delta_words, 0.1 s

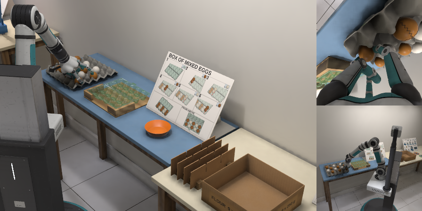R -425 1081 2191, 36 88 32, 65 -48 58, 104, tips 0 28 100, 26 -8 151, 45 61 146, -45 61 146, -26 -8 151. Base. Camera 1137, 0 50 87, 100 0 0

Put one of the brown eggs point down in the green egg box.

R up 14 away 1 close 1t500500501i492500498m500501500r500501500l508500498 B500500500
